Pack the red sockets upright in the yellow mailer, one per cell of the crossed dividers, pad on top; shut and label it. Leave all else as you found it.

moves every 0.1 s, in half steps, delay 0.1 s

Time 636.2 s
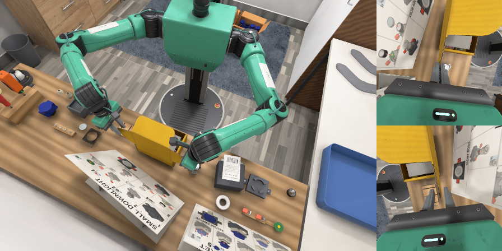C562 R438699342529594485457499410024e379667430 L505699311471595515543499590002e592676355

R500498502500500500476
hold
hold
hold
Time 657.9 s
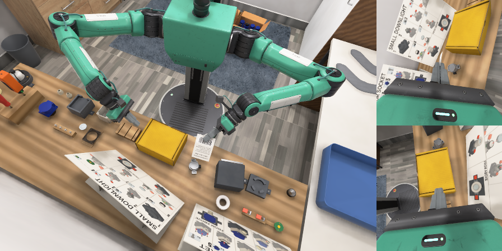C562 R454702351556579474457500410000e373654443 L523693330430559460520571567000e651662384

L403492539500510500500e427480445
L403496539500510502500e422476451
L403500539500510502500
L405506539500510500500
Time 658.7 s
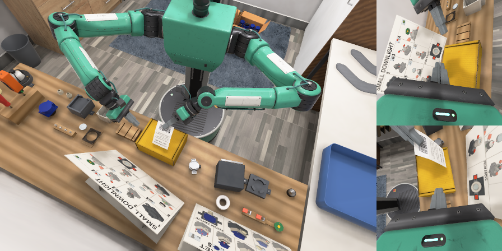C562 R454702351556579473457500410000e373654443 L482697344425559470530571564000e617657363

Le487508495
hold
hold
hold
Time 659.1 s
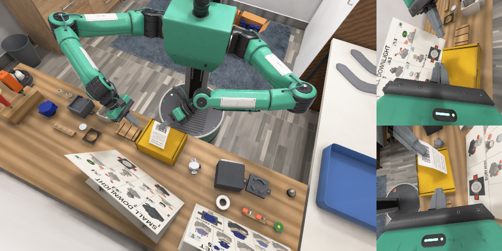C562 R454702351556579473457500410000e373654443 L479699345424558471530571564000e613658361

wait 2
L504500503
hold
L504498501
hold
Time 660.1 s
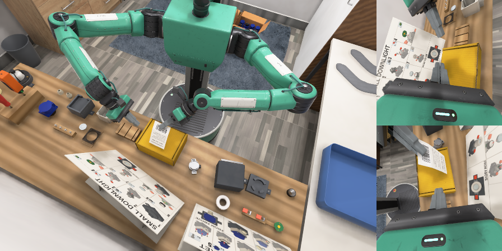C562 R454702351556579473457500410000e373654443 L479700345424558471530571564000e613659361

L501532515496498501500
L508532524495500503500
L513532527493500503500
R516506493 L514534525493500503500
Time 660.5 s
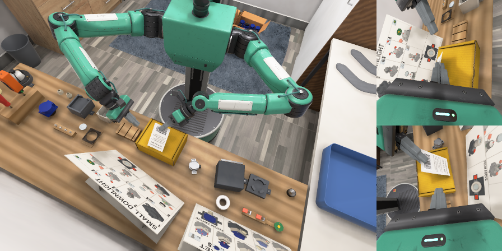C562 R454702351556579474457500410000e373654443 L479707347424557469529573562000e613666360

R537522478 L510536522493500505500e510540500
R551534467 L509538518491500504500
R555536466 L508540514491500504500
R555534466 L506532511493500503500
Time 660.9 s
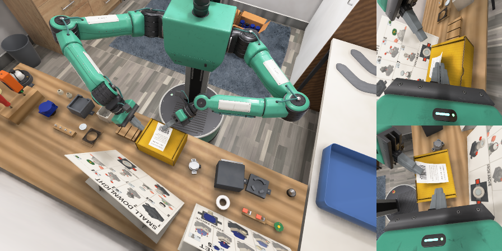C562 R460706346556579474457500410000e376655436 L481715352423553465527577558000e615675360

R553532465
R553534467e539508446
R553536469498498500500e538510450
R541534475
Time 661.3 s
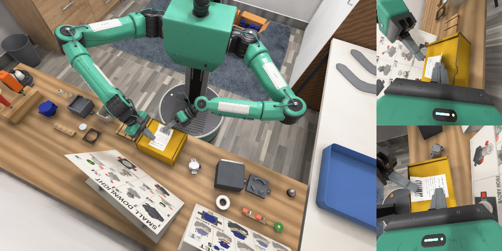C562 R472714338556579474457501410000e384656425 L482720353422551464526579556000e616680360

R521534488
R504526499
hold
hold
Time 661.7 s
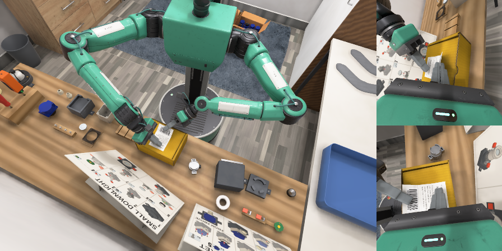C562 R477720335556578474458500409000e388659419 L482719353422551464526579556000e616680360

hold
L502500502500500500510
L502500502500500500508
L502498502
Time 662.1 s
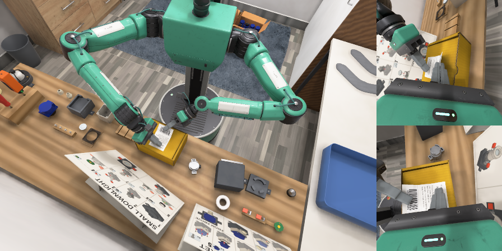C562 R477720335556578473458500409000e388659419 L482720353422551464526579556001e616680360

hold
L502498500500500500505
hold
hold
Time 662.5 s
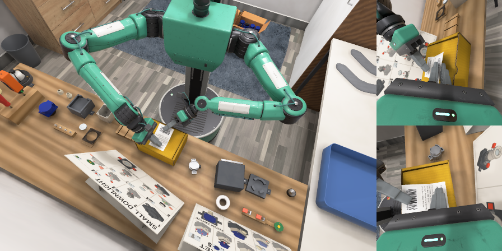C562 R477720335556578473458500409000e388659419 L482719353422551464526579556011e616680360

hold
L505496505
L515490509
L522486512
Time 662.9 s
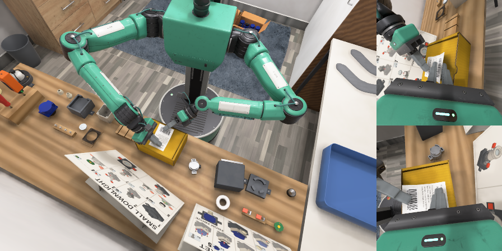C562 R477720335556578473458500409000e388659419 L483719353422551464526579556012e616680360

L526486511
R504502509 L542484504500500500520e544476516
R508486520 L568478486
R516480536 L588474476500500500530
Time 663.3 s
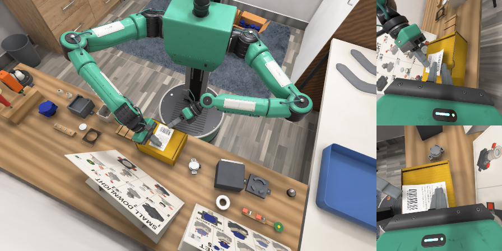C562 R477720335556578473457500409000e388659419 L489716355422551464526579556021e623677363

R522486545 L596474476
R519506540 L594476475500500500519
R508522520 L591476470e581464568
R501522504e503506494 L570482477e557468554
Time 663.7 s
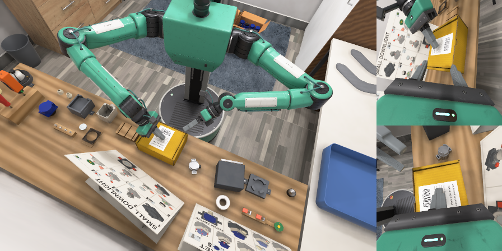C562 R481719343556579474458500409000e387656422 L509711349422551463525579556070e644671376

R500510502e503502494 L532490490
R502500509
R506482520
R514476533
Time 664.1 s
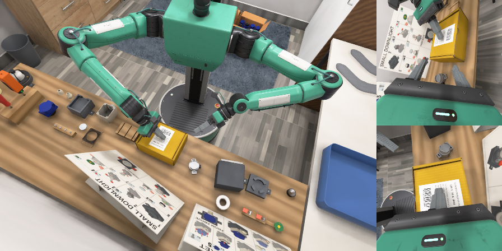C562 R482721344556578473457500409000e387656422 L519709346422551464526579556070e652667384

R520486545
R519508540
R508522520
R501522506
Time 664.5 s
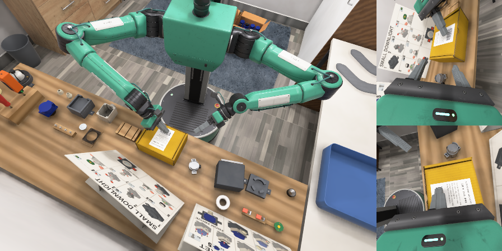C562 R485719351556579474458500409000e386652424 L519709347422551464526579556070e652667384

R500512502
hold
hold
hold
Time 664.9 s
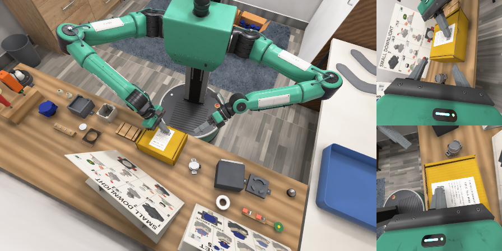C562 R486721352556578473458500409000e386653424 L519709346422551464526579556070e652667384

hold
hold
L498498502
hold
L498500502
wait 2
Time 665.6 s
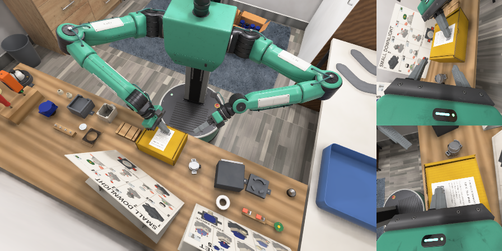C562 R486721352556578473458500409000e386653424 L518709346422551464526579556070e651667383

R485478505502500502510
R468450510502500502530
R450434515e471484545
R437438521500500500520e463490556
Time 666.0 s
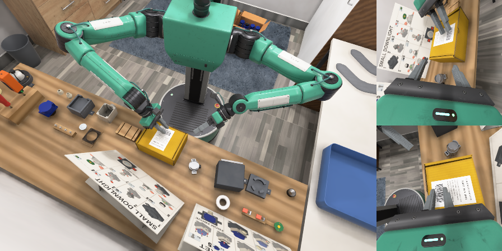C562 R482716352556579474457500409030e384652427 L518709346422551464526579556070e651667383

R431442521e462496560
R429442521500500500520e464500560
R429444521e469502557
R433446518e474502550
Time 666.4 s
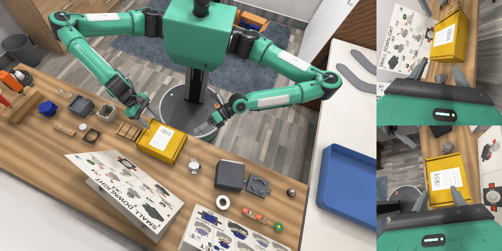C562 R468703357556579474457500410069e376650440 L518709346422551464526579556070e651667383

R461468513e487502528
R489490506e497500506
hold
hold
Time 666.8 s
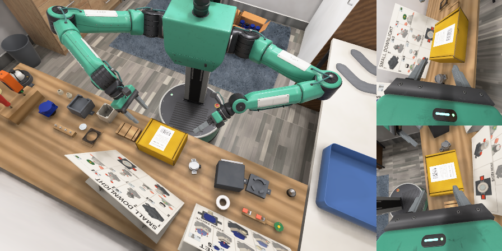C562 R458696359556579474457500410070e372650448 L518709346422551464526579556070e651667383

R500498502
hold
hold
hold
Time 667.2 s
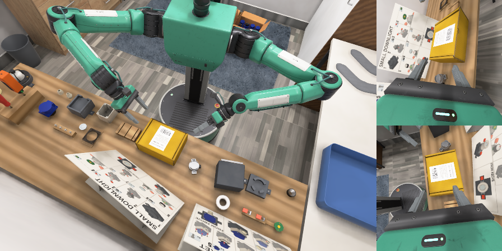C562 R458696359556579474457500410070e372650448 L518709346422551464526579556070e651667383

hold
hold
hold
hold
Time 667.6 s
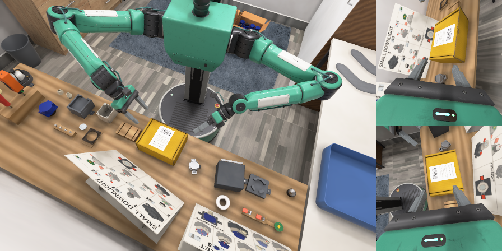C562 R458696359555579474457500410070e372650448 L518709346422551464526579556070e651667383

hold
hold
hold
hold
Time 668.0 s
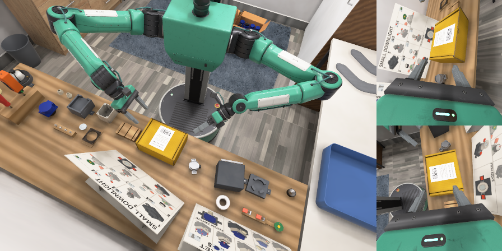C562 R458696359555579474457500410070e372650448 L518709346422551464526579556070e651667383

done
